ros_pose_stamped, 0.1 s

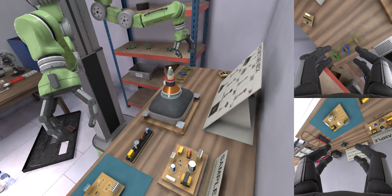R 486 -492 289, 43 -31 -85, 59 81 0, 60, tips 18 -38 147, 18 38 147, -18 38 147, -18 -38 147. L 487 312 175, 18 4 -98, -64 -76 -15, 59, tips 19 38 146, 18 -37 147, -18 -38 146, -18 37 146. Base. Camera 813 -612 557, -48 65 -59, 85 51 -13
right_pose: {position: {x: 0.4856, y: -0.4919, z: 0.2889}, orientation: {x: 0.298, y: 0.913, z: -0.085, w: 0.265}}
right_gripper: {position: 0.0596}
right_thumb: {thumb_x: 0.0184, thumb_y: -0.0378, thumb_z: 0.1471}
right_index: {index_x: 0.0184, index_y: 0.0378, index_z: 0.1467}
right_middle: {middle_x: -0.0184, middle_y: 0.0379, middle_z: 0.1467}
right_ring: {ring_x: -0.0184, ring_y: -0.0379, ring_z: 0.1467}
left_pose: {position: {x: 0.4866, y: 0.3117, z: 0.1746}, orientation: {x: -0.934, y: 0.345, z: -0.079, w: 0.052}}
left_gripper: {position: 0.0594}
left_thumb: {thumb_x: 0.0186, thumb_y: 0.0380, thumb_z: 0.1464}
left_index: {index_x: 0.0184, index_y: -0.0374, index_z: 0.1467}
left_middle: {middle_x: -0.0184, middle_y: -0.0376, middle_z: 0.1462}
left_ring: {ring_x: -0.0184, ring_y: 0.0372, ring_z: 0.1465}
base: {forward: 0.0000, left: 0.0000, turn_left: 0.000}

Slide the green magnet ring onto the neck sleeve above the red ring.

right_pose: {position: {x: 0.4856, y: -0.4919, z: 0.2889}, orientation: {x: 0.298, y: 0.913, z: -0.086, w: 0.264}}
right_gripper: {position: 0.0593}
right_index: {index_x: 0.0184, index_y: 0.0375, index_z: 0.1471}
right_middle: {middle_x: -0.0184, middle_y: 0.0376, middle_z: 0.1466}
right_ring: {ring_x: -0.0184, ring_y: -0.0376, ring_z: 0.1466}
left_pose: {position: {x: 0.4791, y: 0.3513, z: 0.1460}, orientation: {x: -0.972, y: 0.226, z: -0.049, w: 0.032}}
left_gripper: {position: 0.0598}
left_thumb: {thumb_x: 0.0186, thumb_y: 0.0382, thumb_z: 0.1464}
left_index: {index_x: 0.0184, index_y: -0.0375, index_z: 0.1467}
left_middle: {middle_x: -0.0184, middle_y: -0.0379, middle_z: 0.1463}
left_ring: {ring_x: -0.0184, ring_y: 0.0375, ring_z: 0.1465}
base: {forward: -0.0001, left: 0.0000, turn_left: 0.000}
